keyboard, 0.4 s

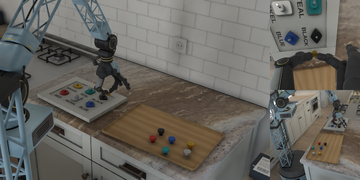R -110 926 1697, 4 100 3, 73 -5 69, 11, tips 0 -19 158, 30 106 171, 0 15 160, -30 106 170. Camera 1913, 1 47 88, 100 -2 0

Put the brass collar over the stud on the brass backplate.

> a83 w73 x11
